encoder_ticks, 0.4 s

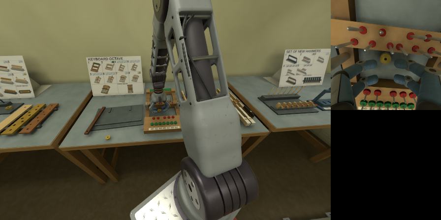R joints 17 35 112 0 37 95, 764 -145 26, -7 2 -100, -38 -93 0, 33, tips 18 -24 131, 18 24 131, -18 24 131, -18 -24 131. Torso joints 385. Base. Head -35 43. Camera 289 142 542, 60 -42 -68, -58 -82 0
2243,2443,3326,2051,2471,3128,33,18,-24,131,18,24,131,-18,24,131,-18,-24,131,385,0,0,2048,1648,2532

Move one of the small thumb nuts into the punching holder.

2244,2459,3327,2052,2454,3132,32,18,-24,131,18,24,131,-18,24,131,-18,-25,131,385,0,0,2048,1648,2532
